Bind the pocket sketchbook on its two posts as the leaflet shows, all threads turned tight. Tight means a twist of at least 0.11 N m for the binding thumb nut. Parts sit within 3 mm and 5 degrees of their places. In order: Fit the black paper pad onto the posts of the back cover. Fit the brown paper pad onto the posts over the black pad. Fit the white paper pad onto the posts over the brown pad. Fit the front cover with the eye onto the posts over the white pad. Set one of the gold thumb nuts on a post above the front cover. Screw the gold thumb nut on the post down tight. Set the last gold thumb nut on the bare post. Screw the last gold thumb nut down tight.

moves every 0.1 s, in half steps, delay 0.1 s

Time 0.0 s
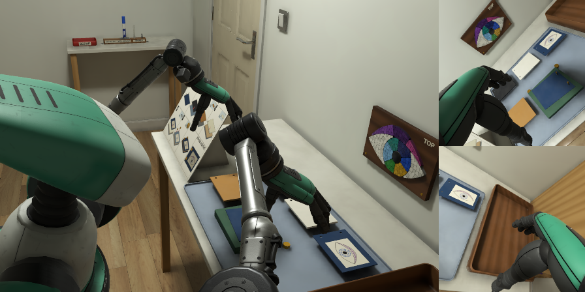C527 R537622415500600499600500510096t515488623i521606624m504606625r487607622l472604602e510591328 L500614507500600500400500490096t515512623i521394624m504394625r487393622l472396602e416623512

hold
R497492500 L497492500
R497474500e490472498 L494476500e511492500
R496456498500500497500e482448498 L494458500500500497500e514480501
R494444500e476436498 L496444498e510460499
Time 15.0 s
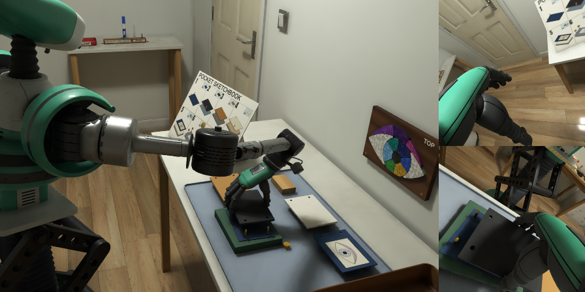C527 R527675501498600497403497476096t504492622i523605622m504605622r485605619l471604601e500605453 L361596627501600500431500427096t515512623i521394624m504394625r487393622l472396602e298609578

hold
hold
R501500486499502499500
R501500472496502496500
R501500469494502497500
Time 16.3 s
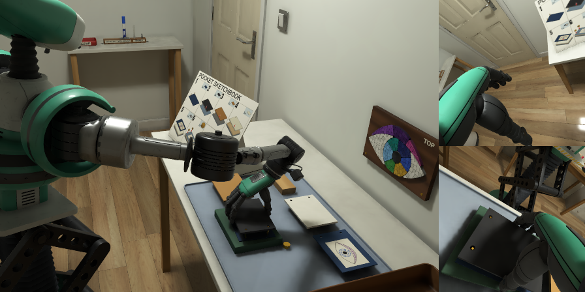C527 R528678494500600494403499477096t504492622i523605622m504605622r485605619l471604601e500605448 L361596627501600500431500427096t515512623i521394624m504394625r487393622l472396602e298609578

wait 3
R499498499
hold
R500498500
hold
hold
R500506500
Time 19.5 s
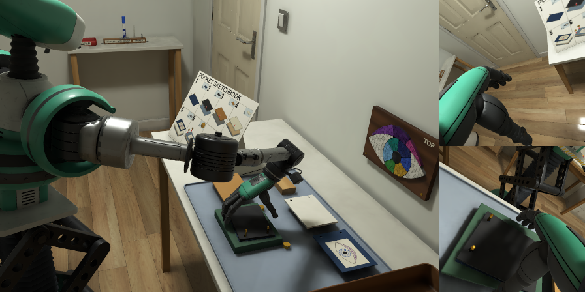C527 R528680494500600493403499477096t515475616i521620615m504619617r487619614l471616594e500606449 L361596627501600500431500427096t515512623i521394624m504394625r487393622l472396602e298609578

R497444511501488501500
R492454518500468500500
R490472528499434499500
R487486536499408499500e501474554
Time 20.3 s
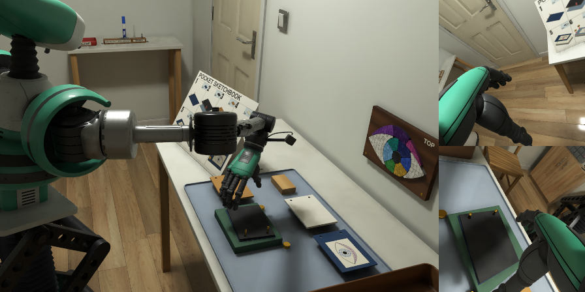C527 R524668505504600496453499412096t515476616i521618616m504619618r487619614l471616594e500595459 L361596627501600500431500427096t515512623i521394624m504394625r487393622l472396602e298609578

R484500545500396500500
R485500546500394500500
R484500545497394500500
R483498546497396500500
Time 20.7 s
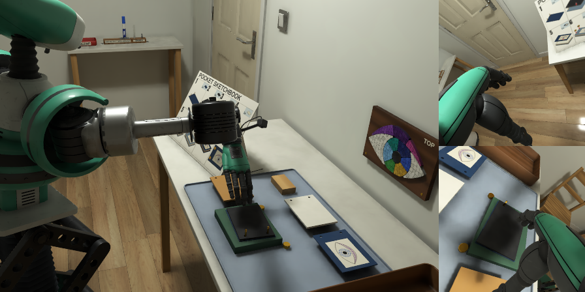C527 R521668515506600500530499405096t515476616i521618616m504619618r487619614l471616594e500591462 L361596627501600500431500427096t515512623i521394624m504394625r487393622l472396602e298609578

R484498545497398500500
R484498545499396499500
R485500546499396499500
R486502543497398500500
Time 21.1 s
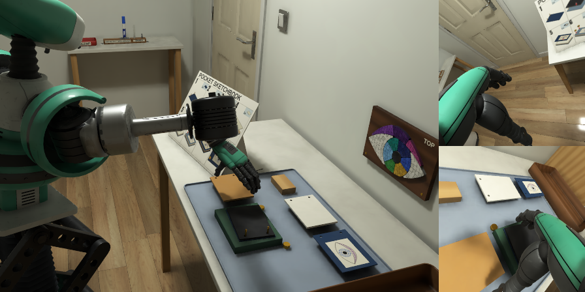C527 R517668525505600502589497454096t515476616i521618616m504619618r487619614l471616594e500587458 L361596627501600499431500427096t515512623i521394624m504394625r487393622l472396602e298609578

R489506538499402501500
R489514535500418500500
R489526535500450500500e500504503
R490536534501480501500
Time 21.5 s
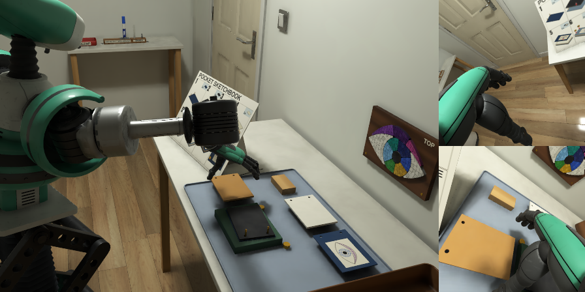C527 R514670534503600503597497524096t515476616i521618616m504619618r487619614l471616594e500587450 L361596627501600500431500427096t515512623i521394624m504394625r487393622l472396602e298609578

R493538528
R495532518501500501500
R498516507
hold
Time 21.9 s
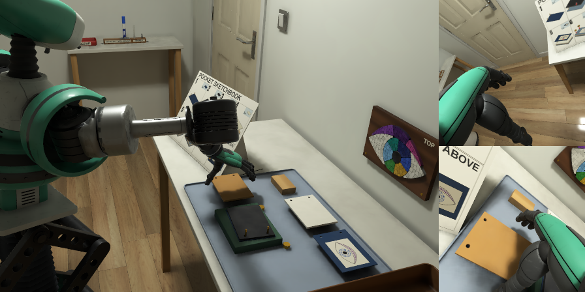C527 R512677540502600503594497533096t515476616i521618616m504619618r487619614l471616594e500589456 L361596627501600499431500427096t515512623i521394624m504394625r487393622l472396602e298609578

hold
hold
R507514505
R512528508
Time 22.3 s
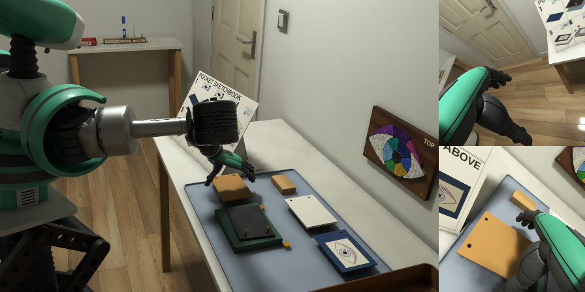C527 R512678540502600503594497533096t515476616i521618616m504619618r487619614l471616594e500589456 L361596627501600500431500427096t515512623i521394624m504394625r487393622l472396602e298609578

R508534503
R503530500
R500518500
hold
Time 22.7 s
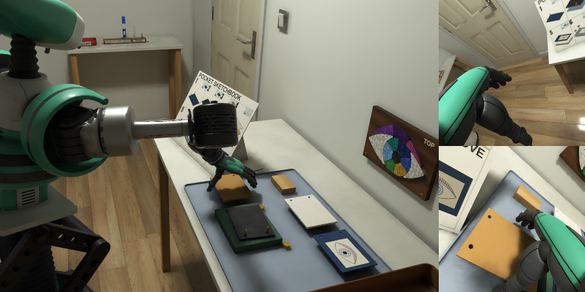C527 R514684541502600503594497533096t515476616i521618616m504619618r487619614l471616594e500593458 L361596627501600500431500427096t515512623i521394624m504394625r487393622l472396602e298609578

hold
Rt496500501i501498502m500498502r500498502l497497503
Rt497505503i501494503m500494502r499494502l497498502
Rt496511505i502494503r498494502l499497502
Rt493508503i501494503m500494502r498494502l501496503
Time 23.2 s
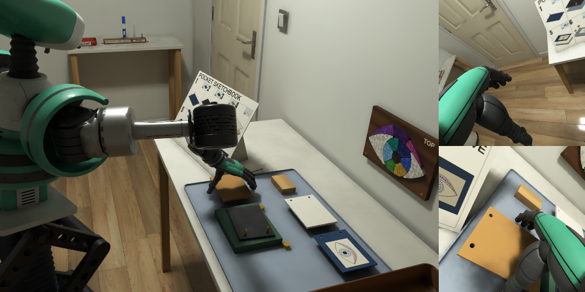C527 R514685541502600503594497533096t512477617i522616618m504616619r487617615l469614595e500593459 L361596627501600500431500427096t515512623i521394624m504394625r487393622l472396602e298609578

Rt494512504i500494502m500494501r499494502l501496503
Rt494511503i500494502m500494501r500494502
Rt495510502i500494502m500494501r500494502
Rt497507501i500494502m500496501r500494501
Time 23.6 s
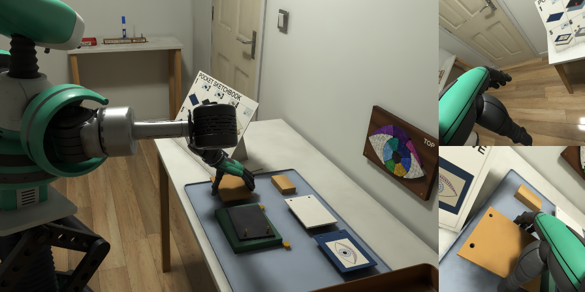C527 R514685541502600503594497533096t505491622i523608621m504608621r485609618l470608600e500593459 L361596627501600500431500427096t515512623i521394624m504394625r487393622l472396602e298609578

Rt500507501m499496501r500494501
Rt502508502m499495501r500494501
Ri500497501m499496501r501494501
Rt500508502m500497501
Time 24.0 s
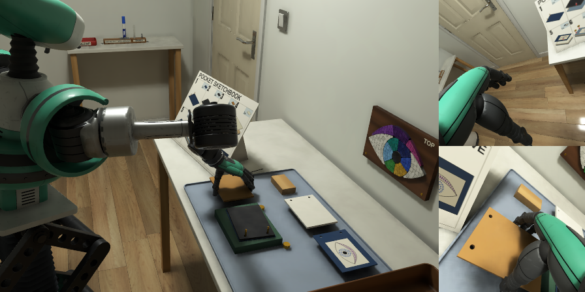C527 R514685541502600503594497533096t503492622i523605622m503605621r485605618l470608600e500593459 L361596627501600500431500427096t515512623i521394624m504394625r487393622l472396602e298609578

R500496500t499509502
R500478500m500498500
R500454500
R502440493
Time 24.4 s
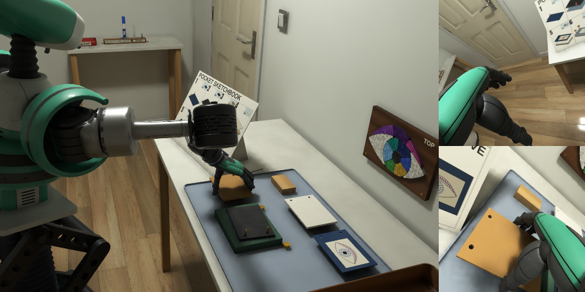C527 R514683541502600503594497533096t504491622i523605622m503605622r485604618l470608600e500592458 L361596627501600500431500427096t515512623i521394624m504394625r487393622l472396602e298609578

R503438486500506500500
R505452482500534500500e499478499
R507470475500564500500e496486528
R508484468499586501500e495498542
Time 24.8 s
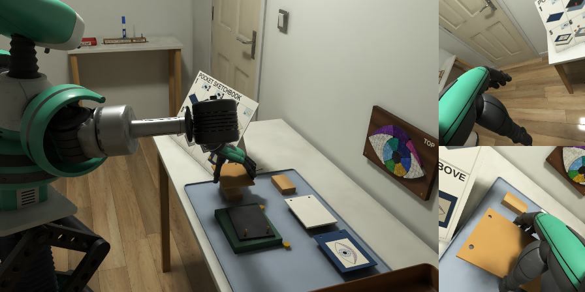C527 R515671539502600504597497523096t504491622i523605622m503605622r485604618l470608600e500587454 L361596627501600500431500427096t515512623i521394624m504394625r487393622l472396602e298609578

R511490462499600501500e494506549
R512500457499606501500e494516549
R515498454499606499500
R515500451497606500500
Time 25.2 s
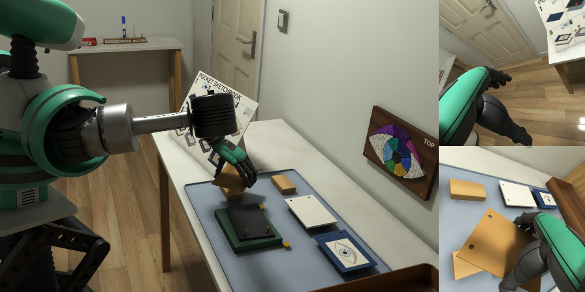C527 R517669531503600502589498454096t504491622i523605622m503605622r485604618l470608600e499588463 L361596627501600500431500427096t515512623i521394624m504394625r487393622l472396602e298609578

R513500452499608501500
R515502454499608501500
R515502451499606501500e498510510
R515500451500606500500e500504500
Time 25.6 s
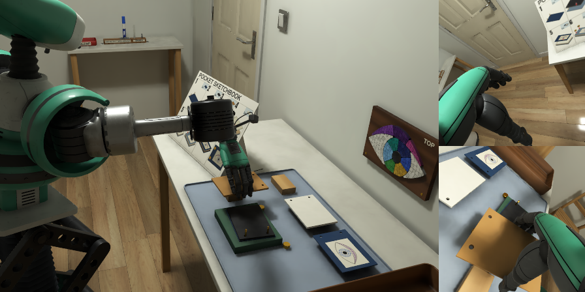C527 R520669520503600498529497404096t504491622i523605622m503605622r485604618l470608600e499593468 L361596627501600500431500427096t515512623i521394624m504394625r487393622l472396602e298609578

R516498453500606500500e503512486
R515500451499606501500e507520475
R515502451499604501500e509520462
R515500454500602500500e508514447
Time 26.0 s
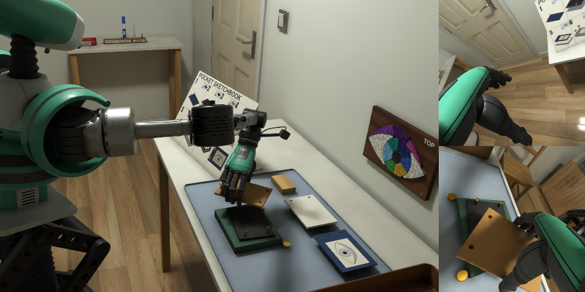C527 R523669510501600496452497412096t504491622i523605622m503605622r485604618l470608600e499596465 L361596627501600500431500427096t515512623i521394624m504394625r487393622l472396602e298609578

R514502457501596501500e508510444
R510506466501576501500e505508449
R507512478500554500500
R505520487500528500500
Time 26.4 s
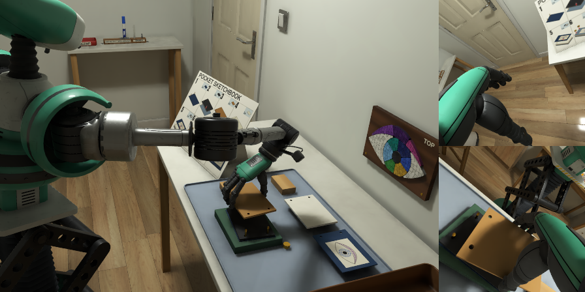C527 R526670501498600497407497463096t504491622i523605622m503605622r485604618l470608600e501598454 L361596627501600500431500427096t515512623i521394624m504394625r487393622l472396602e298609578

R503526492
R500518497
hold
hold
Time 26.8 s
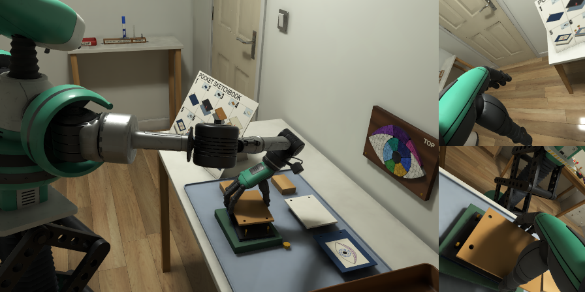C527 R526674499497600497403496475096t504491622i523605622m503605622r485604618l470608600e501600452 L361596627501600500431500427096t515512623i521394624m504394625r487393622l472396602e298609578

R502502487497500497500
R504504478
R504506478497500497500
R504508483496500498500
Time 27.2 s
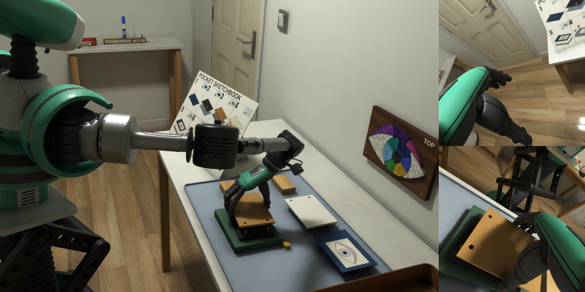C527 R527675497498600496403497475096t504491622i523605622m503605622r485604618l470608600e501600450 L361596627501600500431500427096t515512623i521394624m504394625r487393622l472396602e298609578

R502508493
R501510499
R500510500
R499510499
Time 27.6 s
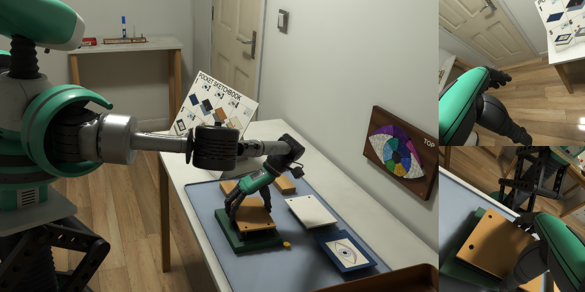C527 R527677495499600494403498475096t504491622i523605622m503605622r485604618l470608600e501601450 L361596627501600500431500427096t515512623i521394624m504394625r487393622l472396602e298609578

R500506500
hold
R500498500
hold
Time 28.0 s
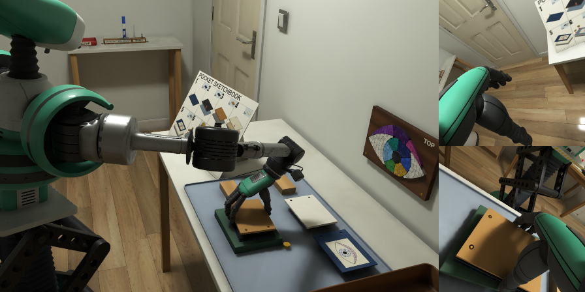C527 R527679495499600494403498475096t504491622i523605622m503605622r485604618l470608600e501602450 L361596627501600500431500427096t515512623i521394624m504394625r487393622l472396602e298609578

hold
R500506500
R500512500500502500500
R499510499
hold
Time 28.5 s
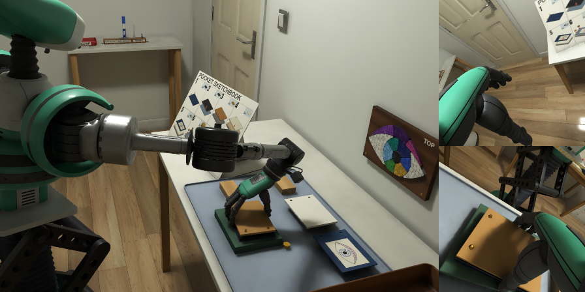C527 R527680495499600494403498476096t504491622i523605622m503605622r485604618l470608600e501602451 L361596627501600500431500427096t515512623i521394624m504394625r487393622l472396602e298609578

R500500500
hold
Rt499507502i500498501m500498500r500496501
Rt500502500i500499500m500499500r500499500l500501500
Rt501500500i500501500m500501500r500501500
Rt500499500i500502499m500502499r500501500l500501499
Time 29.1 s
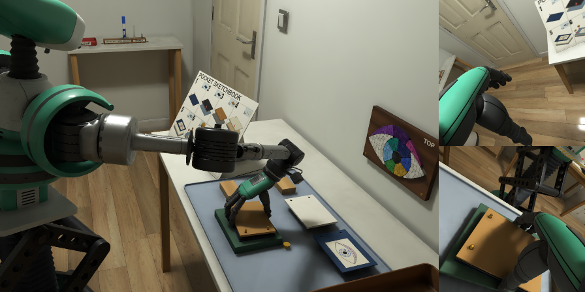C527 R527681495499600494403498476096t504489622i523605622m503605622r485605618l470608600e501603451 L361596627501600500431500427096t515512623i521394624m504394625r487393622l472396602e298609578

Ri500502499m500503499r500502500l500502498
Rt499499499i500503498m500503498r500503500l500503498
Rt503494498i499509495m500509496r501507500l501506496
Rt506486494i499513492m501517491r502515494l501509493
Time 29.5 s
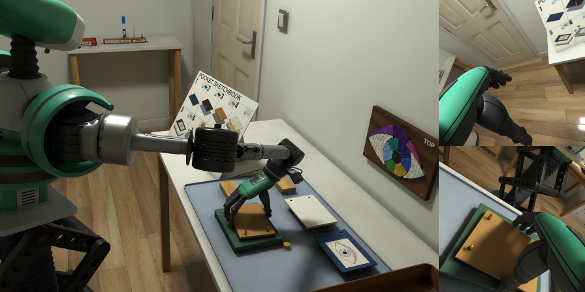C527 R527680495499600494403498476096t504488621i523609621m503609620r485608618l470611598e501603451 L361596627501600500431500427096t515512623i521394624m504394625r487393622l472396602e298609578

Rt511482491i499516490m501514493r502517489l500508492
Rt509486492i499507496m501506498r501508495l501501499
Rt504499499i499504498m500502500r501499501l501499501
R500502500t502503502i499499501m500500501
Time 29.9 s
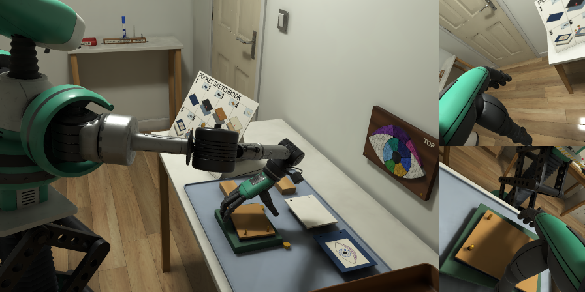C527 R527680495499600494403498476096t515470613i521624612m504623613r487624611l471618592e501603451 L361596627501600500431500427096t515512623i521394624m504394625r487393622l472396602e298609578

Rt502505502i500498502m500498502
R500502500t500503500i500496503m500497503
R500502500i500496503m500496503
R499500499i500496503m500497502
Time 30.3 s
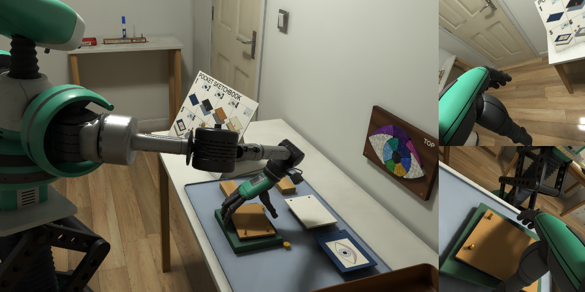C527 R527681495499600494403498476096t516475616i521621614m504621616r488620614l472616593e501603451 L361596627501600500431500427096t515512623i521394624m504394625r487393622l472396602e298609578

R499480499
R501456499i500499501
R507444502501492501500
R514444506500480500500
